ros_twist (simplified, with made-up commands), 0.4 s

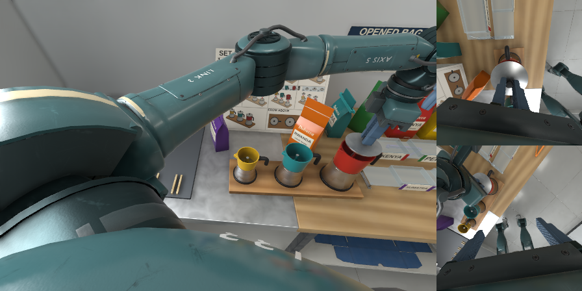R 478 -54 376, 0 0 -100, 0 -100 0, 110. L 593 35 200, 2 -1 -100, -91 -42 -1, 15. Base. Head 45 47. Camera 86 56 537, 48 48 -73, 71 -71 0

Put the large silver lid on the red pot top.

right_twist: {linear: {x: 0.000, y: 0.000, z: 0.000}, angular: {x: 0.00, y: 0.00, z: 0.00}}
right_gripper: {position: 0.110}
left_twist: {linear: {x: -0.001, y: 0.001, z: -0.019}, angular: {x: 0.00, y: 0.00, z: 0.00}}
left_gripper: {position: 0.000}
cmd_vel: {linear: {x: 0.000, y: 0.000}, angular: {z: 0.000}}
head: {pan: 0.00, tilt: 0.00}
